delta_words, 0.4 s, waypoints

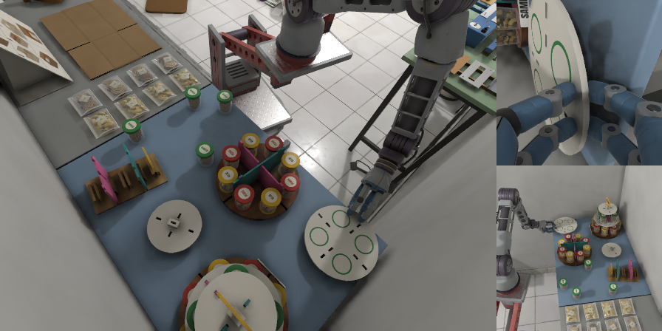R 371 730 259, -48 49 -73, 27 87 40, 3, tips 18 -9 146, 18 11 146, -18 10 147, -18 -9 147. Base. Camera 1543, 6 87 49, 100 -7 0

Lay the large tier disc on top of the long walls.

R right 0 tipaway 0 open 7t500495500i500504500m500505500r500495500 B500500500
